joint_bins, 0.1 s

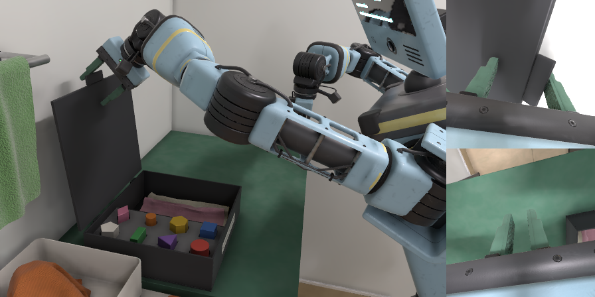R joints 134 37 -91 119 -74 91 -116, 410 -126 214, 0 1 -100, -31 95 1, 20. L joints 139 27 -96 57 67 -72 -40, 772 301 376, 70 24 -67, 64 21 74, 62. Torso joints 395. Base. Camera 74 925 629, 45 -80 -40, -86 -51 6

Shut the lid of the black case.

128 128 128 128 128 128 128 47 129 130 128 134 127 126 131 133 128 128 128 128
